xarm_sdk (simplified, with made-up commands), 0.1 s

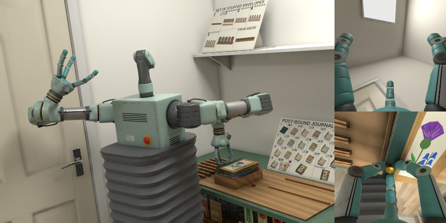R 402 -113 115, -3 -3 -100, -49 -87 4, 24, tips 0 -19 147, 18 10 147, -17 10 147. L -262 79 721, 53 -39 75, 43 -64 -64, 142, tips 0 82 147, 71 -41 147, -71 -41 147. Base. Camera -1237 -1199 756, 74 64 -17, 64 -76 -11
right.set_servo_cartesian([401.8, -112.7, 114.7, 177.5, 0.6, -29.6])
right.set_gripper_position(141)
right.move_thumb(0.0, -19.4, 147.3)
right.move_index(17.8, 9.7, 147.0)
right.move_middle(-17.1, 9.8, 146.8)
left.set_servo_cartesian([-262.3, 79.4, 720.5, -40.5, -10.0, -137.9])
left.set_gripper_position(850)
left.move_thumb(0.0, 82.0, 146.6)
left.move_index(71.1, -41.1, 146.5)
left.move_middle(-71.1, -41.1, 146.5)
base.move(0.0, 0.0, 0.0)

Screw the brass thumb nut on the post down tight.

right.set_servo_cartesian([401.8, -113.4, 114.5, 177.5, 0.6, 2.9])
right.set_gripper_position(142)
right.move_thumb(0.0, -19.5, 147.3)
right.move_index(17.2, 10.2, 147.0)
right.move_middle(-17.2, 9.8, 146.8)
left.set_servo_cartesian([-262.5, 79.1, 720.5, -40.5, -10.0, -137.9])
